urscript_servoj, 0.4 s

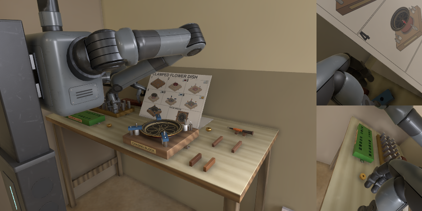R joints 88 45 -105 138 33 -44 68, 328 101 152, 0 0 -100, 37 93 0, 37, tips 17 20 123, 26 73 124, 6 73 125, -13 40 67. L joints 44 41 -36 67 61 -53 -7, 723 273 71, -1 0 -100, -90 44 1, 40, tips 17 -19 124, 26 -75 125, 6 -75 125, -13 -40 67. Torso joints 687. Base. Camera -287 -722 469, 73 62 -29, 64 -77 -4
servoj([1.5444, 0.7855, -1.8305, 2.4033, 0.5682, -0.7594, 1.1856]) # right
rq_move(158) # right
set_thumb([0.017, 0.020, 0.123]) # right
set_index([0.026, 0.073, 0.124]) # right
set_middle([0.006, 0.073, 0.125]) # right
set_ring([-0.013, 0.040, 0.067]) # right
servoj([0.7610, 0.7161, -0.6354, 1.1636, 1.0587, -0.9205, -0.1191]) # left
rq_move(150) # left
set_thumb([0.017, -0.019, 0.124]) # left
set_index([0.026, -0.075, 0.125]) # left
set_middle([0.006, -0.075, 0.125]) # left
set_ring([-0.013, -0.040, 0.067]) # left
set_torso([0.687])
set_base([0.000, 0.000, 0.0000])

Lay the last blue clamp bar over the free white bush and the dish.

servoj([1.5441, 0.7858, -1.8306, 2.4027, 0.5687, -0.7583, 1.1850]) # right
set_middle([0.006, 0.072, 0.124]) # right
servoj([0.7530, 0.7001, -0.6416, 1.1376, 1.0526, -0.8932, -0.1336]) # left
set_thumb([0.017, -0.018, 0.124]) # left
set_ring([-0.013, -0.040, 0.066]) # left
set_base([0.000, 0.000, -0.0003])
